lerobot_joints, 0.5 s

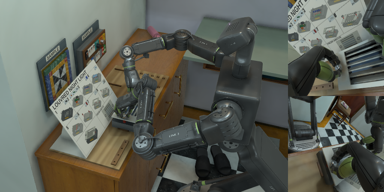R joints 90 31 -97 66 130 -86 -97, 496 -139 97, 0 1 -100, -62 78 1, 15, tips 15 31 124, 23 62 125, 6 60 125, -10 43 56, -22 42 51. L joints 62 15 -65 104 26 -107 76, 502 24 98, 2 1 -100, -98 -19 -2, 15, tips 15 -31 124, 23 -63 125, 6 -61 125, -10 -43 56, -22 -41 51. Torso joints 354. Base. Camera 60 1225 1181, 22 -76 -61, -96 -29 2
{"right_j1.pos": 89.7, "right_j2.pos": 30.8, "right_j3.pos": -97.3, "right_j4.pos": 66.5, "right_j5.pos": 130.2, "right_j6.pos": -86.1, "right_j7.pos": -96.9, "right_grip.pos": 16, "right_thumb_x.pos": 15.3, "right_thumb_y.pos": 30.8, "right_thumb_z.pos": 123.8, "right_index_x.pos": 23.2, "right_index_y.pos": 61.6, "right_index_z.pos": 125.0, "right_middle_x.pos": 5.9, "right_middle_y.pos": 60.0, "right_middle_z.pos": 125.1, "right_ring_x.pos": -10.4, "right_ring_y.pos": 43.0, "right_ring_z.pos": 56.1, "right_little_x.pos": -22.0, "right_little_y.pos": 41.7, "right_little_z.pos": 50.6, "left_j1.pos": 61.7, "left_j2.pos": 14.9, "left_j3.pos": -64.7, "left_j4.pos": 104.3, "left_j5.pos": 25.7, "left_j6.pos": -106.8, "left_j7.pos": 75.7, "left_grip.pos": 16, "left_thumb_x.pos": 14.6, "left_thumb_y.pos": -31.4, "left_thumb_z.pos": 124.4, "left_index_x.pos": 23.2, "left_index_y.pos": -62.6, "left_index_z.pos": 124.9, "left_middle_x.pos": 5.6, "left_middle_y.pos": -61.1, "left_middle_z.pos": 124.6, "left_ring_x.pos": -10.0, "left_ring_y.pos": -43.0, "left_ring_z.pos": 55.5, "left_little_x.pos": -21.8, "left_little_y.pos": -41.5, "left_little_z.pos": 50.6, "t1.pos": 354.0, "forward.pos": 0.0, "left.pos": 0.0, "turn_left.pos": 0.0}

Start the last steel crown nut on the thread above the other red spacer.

{"right_j1.pos": 94.4, "right_j2.pos": 47.6, "right_j3.pos": -104.6, "right_j4.pos": 92.8, "right_j5.pos": 121.2, "right_j6.pos": -48.4, "right_j7.pos": -48.3, "right_grip.pos": 15, "right_thumb_x.pos": 15.3, "right_thumb_y.pos": 30.8, "right_thumb_z.pos": 123.8, "right_index_x.pos": 23.2, "right_index_y.pos": 60.7, "right_index_z.pos": 125.0, "right_middle_x.pos": 5.9, "right_middle_y.pos": 59.1, "right_middle_z.pos": 125.2, "right_ring_x.pos": -10.7, "right_ring_y.pos": 42.5, "right_ring_z.pos": 55.7, "right_little_x.pos": -21.6, "right_little_y.pos": 41.6, "right_little_z.pos": 50.6, "left_j1.pos": 61.7, "left_j2.pos": 28.3, "left_j3.pos": -63.1, "left_j4.pos": 107.0, "left_j5.pos": 45.9, "left_j6.pos": -75.9, "left_j7.pos": 35.8, "left_grip.pos": 16, "left_thumb_x.pos": 14.6, "left_thumb_y.pos": -31.4, "left_thumb_z.pos": 124.4, "left_index_x.pos": 23.3, "left_index_y.pos": -62.6, "left_index_z.pos": 124.9, "left_middle_x.pos": 5.6, "left_middle_y.pos": -61.1, "left_middle_z.pos": 124.6, "left_ring_x.pos": -10.3, "left_ring_y.pos": -42.5, "left_ring_z.pos": 55.7, "left_little_x.pos": -21.1, "left_little_y.pos": -40.7, "left_little_z.pos": 51.2, "t1.pos": 356.1, "forward.pos": 0.1, "left.pos": 0.0, "turn_left.pos": 0.0}
